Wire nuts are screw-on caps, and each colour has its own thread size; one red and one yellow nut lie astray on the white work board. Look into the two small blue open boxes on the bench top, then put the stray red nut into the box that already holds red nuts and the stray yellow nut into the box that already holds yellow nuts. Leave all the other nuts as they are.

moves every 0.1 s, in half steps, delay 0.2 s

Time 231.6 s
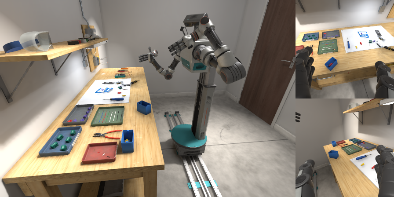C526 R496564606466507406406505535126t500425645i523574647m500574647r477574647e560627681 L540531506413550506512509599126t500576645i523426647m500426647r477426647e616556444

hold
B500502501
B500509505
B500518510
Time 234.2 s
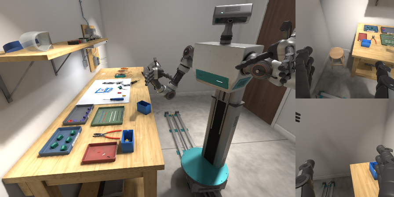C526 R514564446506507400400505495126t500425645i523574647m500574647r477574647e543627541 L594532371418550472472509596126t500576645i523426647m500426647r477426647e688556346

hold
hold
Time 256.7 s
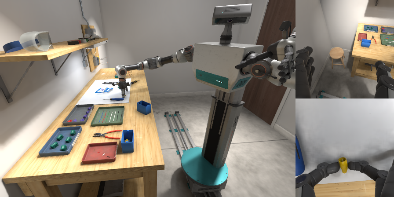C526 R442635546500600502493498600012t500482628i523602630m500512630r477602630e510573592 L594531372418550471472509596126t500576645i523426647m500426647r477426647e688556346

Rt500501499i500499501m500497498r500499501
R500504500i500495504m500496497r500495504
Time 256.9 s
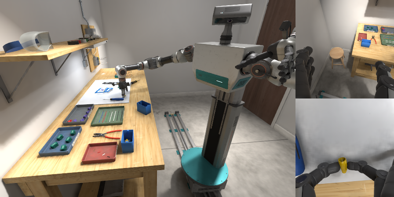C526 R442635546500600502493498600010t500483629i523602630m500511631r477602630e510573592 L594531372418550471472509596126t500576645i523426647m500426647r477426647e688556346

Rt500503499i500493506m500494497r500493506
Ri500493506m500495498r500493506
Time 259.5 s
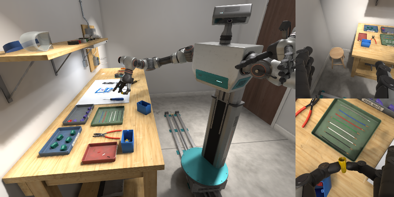C526 R453603482470589466430504572007t500484629i523591639m500509630r477587641e502572576 L594531372418550471472509596126t500576645i523426647m500426647r477426647e688556346

R516496397491478513500
R516498397495478509500
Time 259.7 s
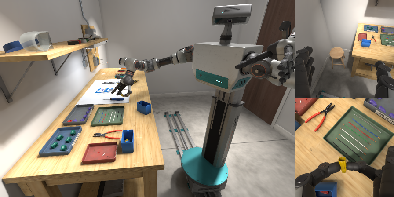C526 R455602468469585457422502562007t500484629i523591639m500509630r477587641e500575566 L594531372418550471472509596126t500576645i523426647m500426647r477426647e688556346

R516500397498478502500t500504498m500495498r500502498
R514500398498474500500r500504497e494506410
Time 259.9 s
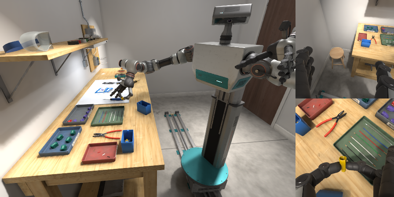C526 R457601456469582453417500555006t500485628i523591639m500509631r477587641e498576558 L594531372418550471472509596126t500576645i523426647m500426647r477426647e688556346

R514500398498468500500r500503498e498504410
R514502398500466500500r500498501e501498407
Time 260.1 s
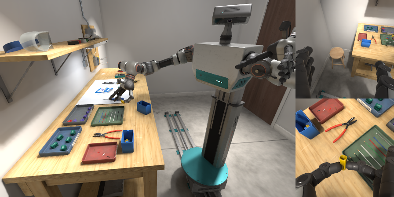C526 R459601444473582450412500547006t500485628i523591639m500509631r477587641e497576548 L594531372418550471472509596126t500576645i523426647m500426647r477426647e688556346

R515502400500466500500
R515504400498464500500r500498501
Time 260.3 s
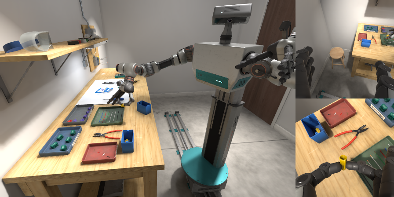C526 R460602433480582446406501535006t500485628i523591639m500509631r477589639e497576537 L594531372418550471472509596126t500576645i523426647m500426647r477426647e688556346

R515504400498464502500r500498501
R515506400500466502500
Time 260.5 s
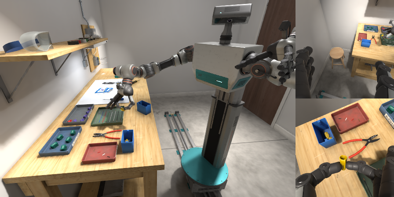C526 R462602421488582445402501522006t500485628i523591639m500509631r477586641e498574526 L594531372418550471472509596126t500576645i523426647m500426647r477426647e688556346

R513506400500468500500
R512508408498474500500m500494497r500498501
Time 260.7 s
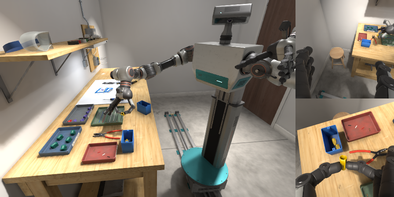C526 R464602410496582443400500508006t500485628i523591639m500509631r477586641e501571514 L594531372418550471472509596126t500576645i523426647m500426647r477426647e688556346

R511510420498480502500
R509510441500486502500
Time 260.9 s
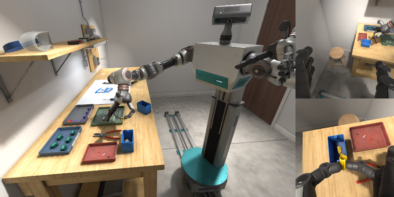C526 R465603402502582443400501499006t500485628i523591639m500509631r477585642e503569507 L594531372418550471472509596126t500576645i523426647m500426647r477426647e688556346

R506508461500492502500r500498501
R502504482
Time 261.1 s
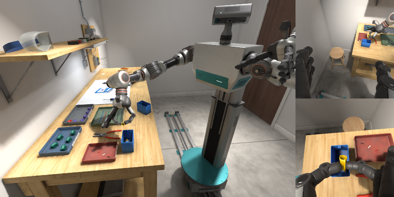C526 R467605391507582443401501488006t500485628i523591639m500509631r477584642e510561491 L594532372418550471472509596126t500576645i523426647m500426647r477426647e688556346

R499500494
R498500500500500500500
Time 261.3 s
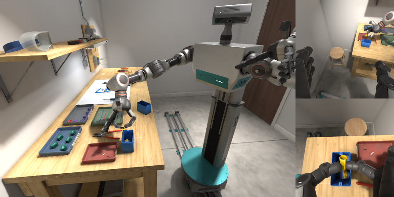C526 R468605388508582444401500486006t500485628i523591639m500509631r477584642e512560488 L594532372418550471472509596126t500576645i523426647m500426647r477426647e688556346

hold
hold
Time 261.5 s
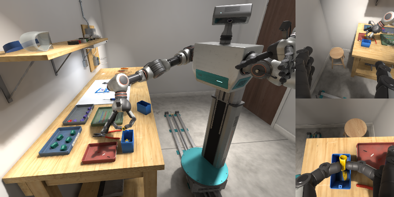C526 R468605387508582443401500486006t500485628i523591639m500509631r477583643e512559487 L594531372418550471472509596126t500576645i523426647m500426647r477426647e688556346

R500522500
R500544502
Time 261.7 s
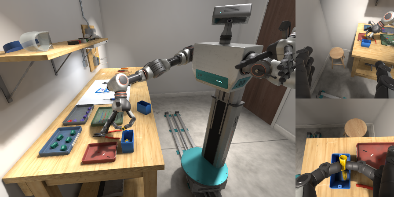C526 R468605387508582443401500486006t500485628i523591639m500509631r477583643e513559487 L594531372418550471472509596126t500576645i523426647m500426647r477426647e688556346

R502548502
R500542502
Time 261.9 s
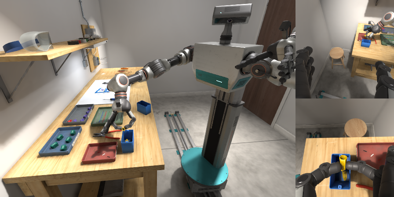C526 R468607387508582444401500486006t500485628i523591639m500509631r477583643e513559486 L594531372418550471472509596126t500576645i523426647m500426647r477426647e688556346

R500532500
R500520500
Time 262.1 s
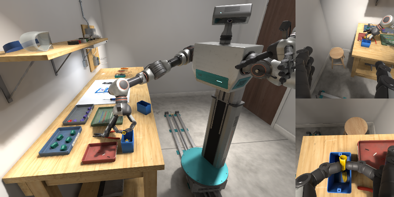C526 R468614387508582443401500486006t500485628i523591639m500509631r477583643e514563486 L594531372418550471472509596126t500576645i523426647m500426647r477426647e688556346

R500510500
hold
